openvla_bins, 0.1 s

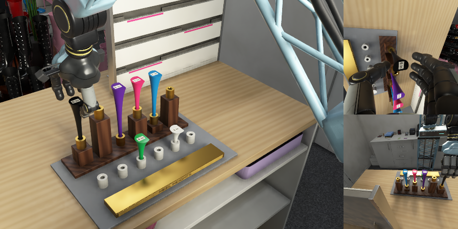R -244 -38 940, -22 60 77, -58 -71 39, 54, tips 0 -39 176, 30 37 178, 0 38 178, -30 37 178. Camera 736, 3 -82 -57

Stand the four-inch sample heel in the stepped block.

134 123 121 128 128 128 97 128 128 128 128 128 128 128 128 128 128 128 128
